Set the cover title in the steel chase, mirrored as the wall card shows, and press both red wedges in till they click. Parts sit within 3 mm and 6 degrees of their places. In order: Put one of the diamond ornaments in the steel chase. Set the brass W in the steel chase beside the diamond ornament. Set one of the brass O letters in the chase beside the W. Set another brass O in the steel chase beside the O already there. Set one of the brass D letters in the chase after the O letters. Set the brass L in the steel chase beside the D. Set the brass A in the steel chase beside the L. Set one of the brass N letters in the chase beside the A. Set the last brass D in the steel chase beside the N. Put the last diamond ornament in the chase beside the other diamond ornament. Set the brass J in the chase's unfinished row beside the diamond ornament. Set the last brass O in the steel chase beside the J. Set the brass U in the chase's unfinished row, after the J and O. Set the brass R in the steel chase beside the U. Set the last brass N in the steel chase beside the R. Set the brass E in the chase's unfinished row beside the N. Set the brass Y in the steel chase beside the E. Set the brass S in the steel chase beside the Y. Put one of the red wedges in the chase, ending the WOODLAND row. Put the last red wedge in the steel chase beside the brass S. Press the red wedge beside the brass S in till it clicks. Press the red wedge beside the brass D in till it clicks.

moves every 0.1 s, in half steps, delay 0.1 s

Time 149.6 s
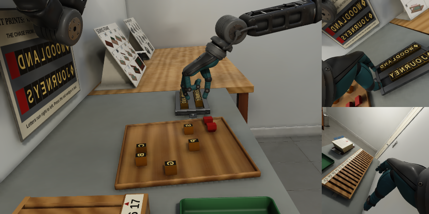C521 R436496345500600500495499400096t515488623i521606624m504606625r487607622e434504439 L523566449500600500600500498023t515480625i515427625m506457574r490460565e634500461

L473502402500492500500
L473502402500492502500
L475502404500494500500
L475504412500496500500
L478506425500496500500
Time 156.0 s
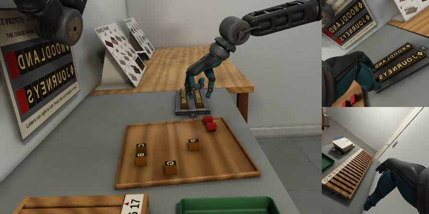C521 R436496345500600500495500400096t515488623i521606624m504606625r487607622e434504439 L528566455500600500600500497023t515480624i516427625m506457572r490460563e639496465

L505500398500490500500r500500503
L503504396500490500500
L503506406500490500500m500500501
L502508418500492500500
L501506443
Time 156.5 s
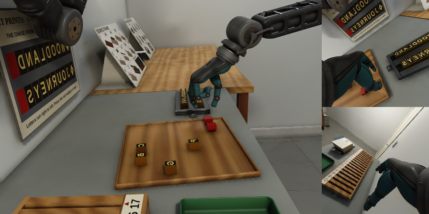C521 R436496345500600500495500400096t515488623i521606624m504606625r487607622e434504439 L529567432500600500600500505024t515480624i515426625m506457574r490460566e637497453

L500504463
L500502484
hold
hold
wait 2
L502516502t500495500i500505500
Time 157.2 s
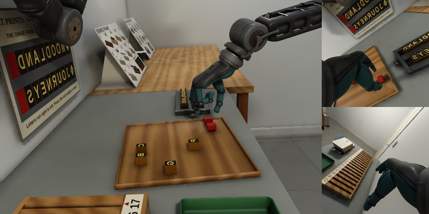C521 R436496345500600500495500400096t515488623i521606624m504606625r487607622e434504439 L529567427500600500600500505024t515480624i515426625m506457574r490460566e637497451

L502532502
L502536502
L500526500t500496500i500505500
L502514500t500497500i500505500
L500506500t500497500i500505500
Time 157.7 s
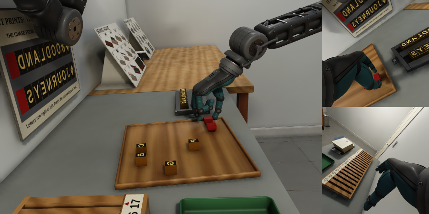C521 R436496345500600500495500400096t515488623i521606624m504606625r487607622e434504439 L529573427500600500600500505015t515474624i515432625m506457574r490460566e635498451

Lt499496500i500505500
Li500505500
Lt500499500i500502500
Lt501491498i501509497m500500499r500499498
Lt502483495i503517494m500500497r500500497
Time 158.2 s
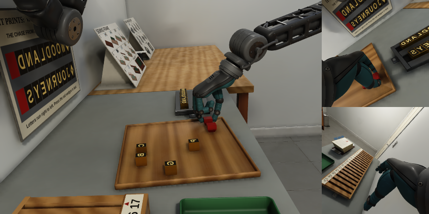C521 R436496345500600500495500400096t515488623i521606624m504606625r487607622e434504439 L529574427500600500600500505011t515473625i515436626m506456574r490460566e635498451

L500498500t503477492i504522491
L500488500i504520492m500500497r500500497
L500476502t503477492i504522492m500500497r500500497
L496460509500502500500m500500497
L489452522500504500500m500500497r500500497
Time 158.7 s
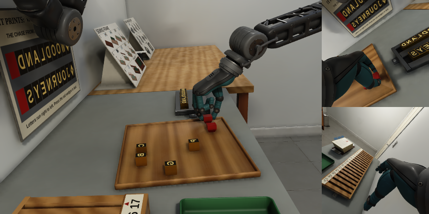C521 R436496345500600500495500400096t515488623i521606624m504606625r487607622e434504439 L529571427500600500600500505009t515470624i517437625m506456570r490460561e636498451

L474464550500506500500
L460486577500508500500i502523491m500500497r500499497
L452498596500510500500
L452500594500510500500
L460500579500508500500m500500497r500499498
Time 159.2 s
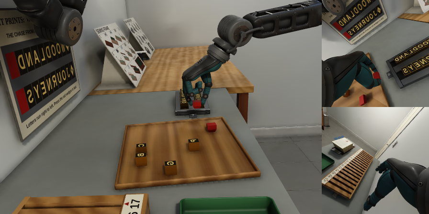C521 R436496345500600500495500400096t515488623i521606624m504606625r487607622e434504439 L521565443500600500600500499008t515470624i518437626m507456566r490459558e631502459

L467504564500506500500
L478508542
L489512522t504478493m500499499r500498499
L496510507
hold
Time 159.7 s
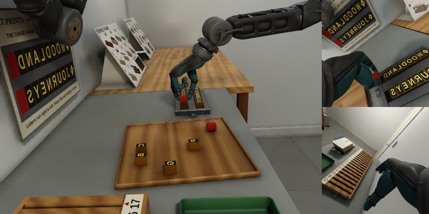C521 R436496345500600500495500400096t515488623i521606624m504606625r487607622e434504439 L515567455500600500600500495009t516470624i518437626m507456563r490457556e627504464

hold
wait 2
L502504500
L502506500
L502510500t505478492
L500510500
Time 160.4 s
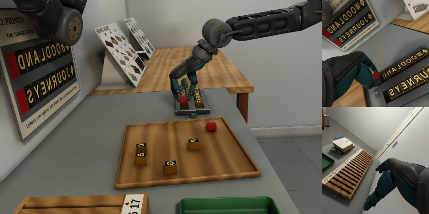C521 R436496345500600500495500400096t515488623i521606624m504606625r487607622e434504439 L515567455500600500600500495009t516470624i518437626m507455563r490456555e627504464

L500512500
L500512500
L500512500
L500512500
L500510502
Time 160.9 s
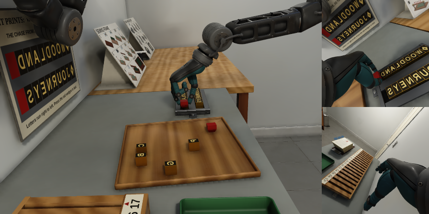C521 R436496345500600500495500400096t515488623i521606624m504606625r487607622e434504439 L515571455500600500600500495009t519470624i518437626m507455563r490456555e626505464

L500510502
L500510500
L500508500
hold
L502504500
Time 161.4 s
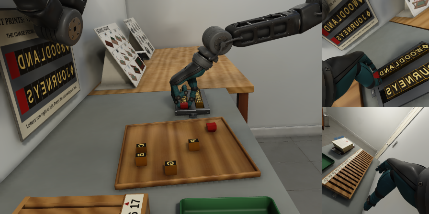C521 R436496345500600500495500400096t515488623i521606624m504606625r487607622e434504439 L515572455499600500600501495009t519470624i518438626m507455563r490456555e626505464

L502504500500500498500
hold
hold
L502502500t501485496i500516495
Lt500497499i500504499
L502500500t500502500i500498500
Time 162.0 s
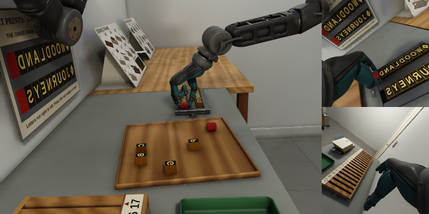C521 R436496345500600500495500400096t515488623i521606624m504606625r487607622e434504439 L515572456500600500600500495009t519471624i517437626m507455563r490456555e626505464

Lt500503500i501496500
L500490500t500506500i501492500m500500501r500501501
L500478498t498509500i499489500m500501505r500502505
L502466492t498506500i498492500m500501506
L506466483t497503500i497497500m500500506r500501505
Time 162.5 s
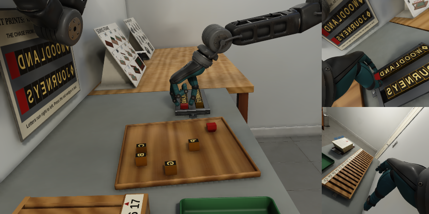C521 R436496345500600500495500400096t515488623i521606624m504606625r487607622e434504439 L515570455500600500600500495022t518479624i518428626m507456565r490458558e627504464

L516476456500498500500t498500500m500500506r500501505
L527490428500494500500m500500505r500501505
L535498408500492500500m500500504r500501504
L535500401500492500500
L537502400500492500500
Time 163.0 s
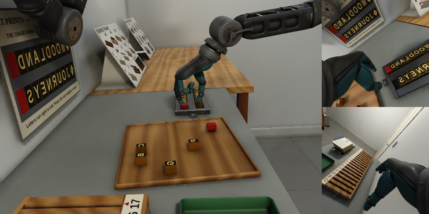C521 R436496345500600500495500400096t515488623i521606624m504606625r487607622e434504439 L521565440500600500600500499024t515480624i515426626m507456573r490460565e632501455

L534504403500492500500
L532506413500494500500
L527508426500494500500
L521506445
L514506466
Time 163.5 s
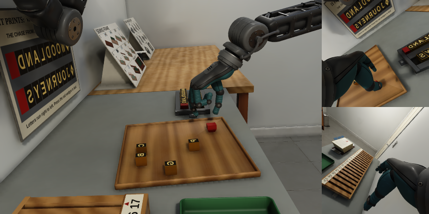C521 R436496345500600500495500400096t515488623i521606624m504606625r487607622e434504439 L528567419500600500600500505024t515480624i515426626m507456574r490460566e635497445

L505502485
hold
hold
hold
hold
L500518502t500495500i500507500
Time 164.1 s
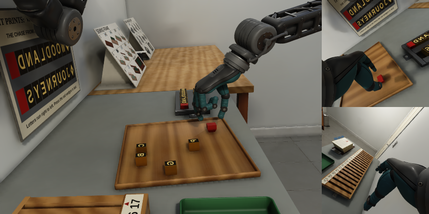C521 R436496345500600500495500400096t515488623i521606624m504606625r487607622e434504439 L530567416500600500600500505024t515480624i515426626m507456574r490460566e636497444

L502532502
L502536502t500495500i500507499
L500526502t500496500i500507499
L498514502t500496500i500506500
Lt500496500
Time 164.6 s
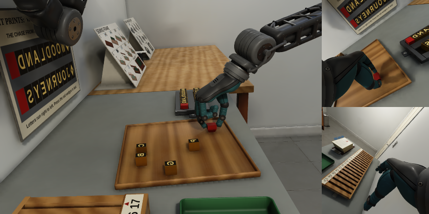C521 R436496345500600500495500400096t515488623i521606624m504606625r487607622e434504439 L529574416500600500600500505013t515474624i515436625m507456574r490460566e634498445

Lt500499500i500501500
Lt500491498i501508497m500500499r500500499
Lt501483495i503516494m500500497r500500497
Lt502477492i504521491
Lm500500497r500500497
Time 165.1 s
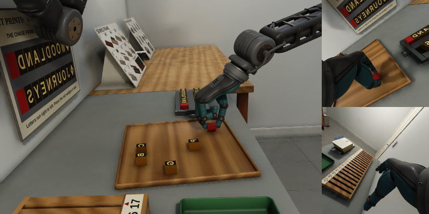C521 R436496345500600500495500400096t515488623i521606624m504606625r487607622e434504439 L529574416500600500600500505010t515472624i516438625m507456572r490460563e634498445

Lt502478493i503522492m500500497r500500497
L500490500m500500497
L500476500m500500497r500500497
L501460506500502500500
L499452520m500500497r500499497
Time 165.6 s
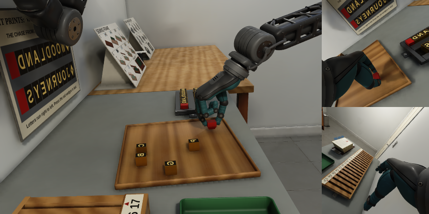C521 R436496345500600500495500400096t515488623i521606624m504606625r487607622e434504439 L530569417500600500600500505009t515471624i515438625m507456567r490460559e635497445

L497464551500506500500
L494484579500506500500
L492498597500508500500m500500497r500499498
L492500599500508500500
L494500597500508500500
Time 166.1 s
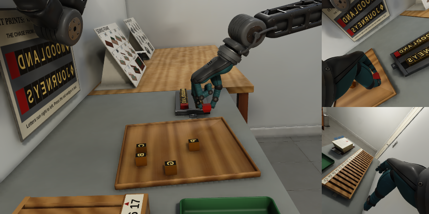C521 R436496345500600500495500400096t515488623i521606624m504606625r487607622e434504439 L528565435500600500600500499009t515471624i515438625m507456563r490458556e638497453

L494500597500506500500
L495502585502504500500
L495504569502504500500
L497510540
L499512522
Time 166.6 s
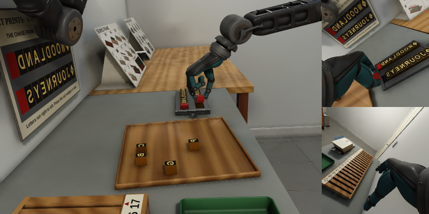C521 R436496345500600500495500400096t515488623i521606624m504606625r487607622e434504439 L527566454500600500600500495009t515471624i515438625m507456563r490458556e638497463

L500510508
L500504502
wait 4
L500500500
L500502502
L499506504498500500500
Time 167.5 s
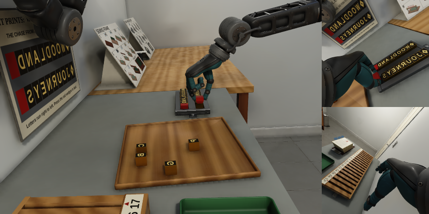C521 R436496345500600500495500400096t515488623i521606624m504606625r487607622e434504439 L527567455500600500600500495009t515471624i515438625m507456563r490458556e638497463

L500510502
L500512502
L500512498
L500512500
L500512500
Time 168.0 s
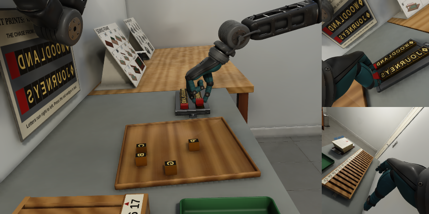C521 R436496345500600500495500400096t515488623i521606624m504606625r487607622e434504439 L527570455500600500600500495009t515471624i515438625m507456563r490458556e637498464

L500512500
L500512500
L500510500
L500508500
L500506500
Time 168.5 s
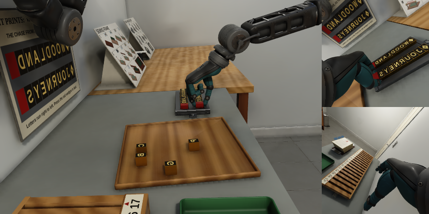C521 R436496345500600500495500400096t515488623i521606624m504606625r487607622e434504439 L527572455500600500600500495009t515471624i515438625m507456563r490458556e636498464

hold
hold
L502502500t502485496i503514495r500499500
L502500500t500496499i500503499r500499500
Lt500502500i500499500r500501500
L500498500t500504500i499497500r500501500
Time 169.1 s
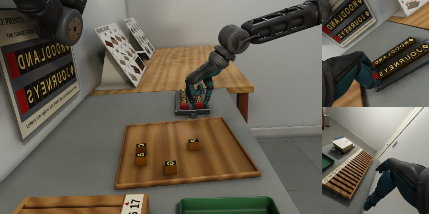C521 R436496345500600500495500400096t515488623i521606624m504606625r487607622e434504439 L527572455500600500600500495011t515473624i515437625m507456563r490457556e636498464

L500490500t500506500i500492500m500500501r500501501
L500480500t500509500i500488500m500500504r500501505
L500476500t500505500i500491500m500500506r500501507
L501478496t500502500i500496500m500500506r500500507
L504484493t500499500m499500506r500501505
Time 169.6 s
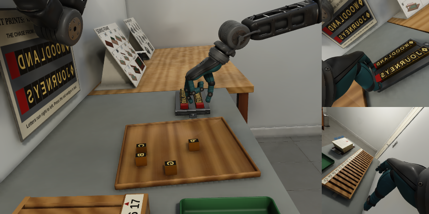C521 R436496345500600500495500400096t515488623i521606624m504606625r487607622e434504439 L527568455500600500600500496025t515481624i515426625m507456568r490459562e637497464

L507492487m499500505r500501503
L506498491m500500504r500501502
Lm500500502
hold
Lm500500501
hold
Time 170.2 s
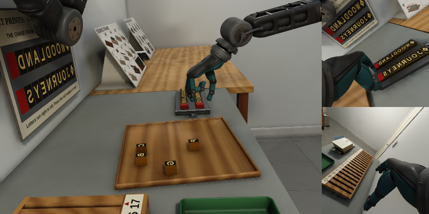C521 R436496345500600500495500400096t515488623i521606624m504606625r487607622e434504439 L528567453500600500600500495024t515480624i515426625m506456574r490460566e638497463

Lt504498500i500496500m500500502
Lt529484498i500480499m499498517r500501507
Lt549463485i501454490m497473544r498492533
Lt548444468i507443478m497422544r495451554
Lt521436456i509455477m499401516r492407533
Lt492447460i509477484m501416484r493408503
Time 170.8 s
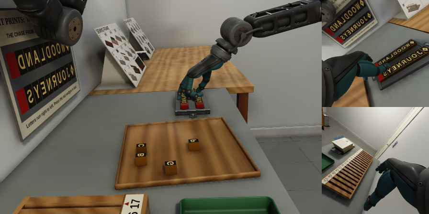C521 R436496345500600500495500400096t515488623i521606624m504606625r487607622e434504439 L528567453500600500600500495034t572427597i521368608m503389626r484418621e638497463

Lt484469477i506491492r498443482
Lt493490492i502500501m501489491r501484491
Lt497506505i495522517m499518513r501505503
Lt495521512i491555527m499567520r503549516
Lt483535513i492579521m501599489r505588493
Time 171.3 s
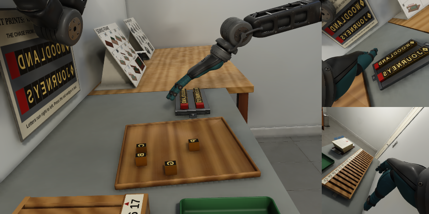C521 R436496345500600500495500400096t515488623i521606624m504606625r487607622e434504439 L528567453500600500600500495012t556404581i520382618m504372620r483376613e638497463

Lt472544503i497567507m502583459r506583462
Lt472538497i500539498m504542451r506549447
Lt480525494i500513498
Lt489513497i500503499m500502491
Lt495503496i500501500
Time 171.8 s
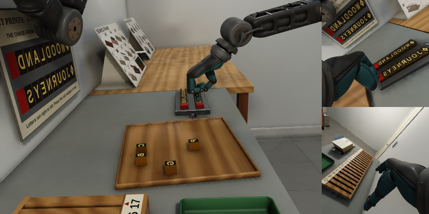C521 R436496345500600500495500400096t515488623i521606624m504606625r487607622e434504439 L528567453500600500600500495000t524454583i517447626m506456575r490460567e638497463

L500502500t498502498i500504499r500500499
L500506502t499501499i500502499m500500499
L500508502t499501499i500503499
L500508502
L500506500
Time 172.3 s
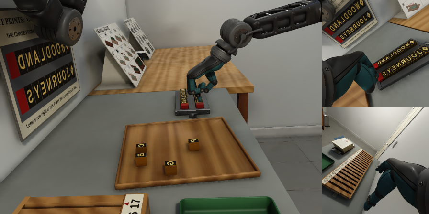C521 R436496345500600500495500400096t515488623i521606624m504606625r487607622e434504439 L528569454500600500600500495000t521456580i517452625m506456574r490460566e638497463

L500506500
L500508500
L502512498
L502514498
L505518497
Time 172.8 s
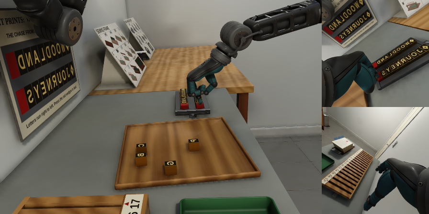C521 R436496345500600500495500400096t515488623i521606624m504606625r487607622e434504439 L528570454499600500600501495000t521455580i517454624m506456574r490460566e638497463

L507524497
L509530498
L511532498i499494502
L515530497
L517530498i498491503
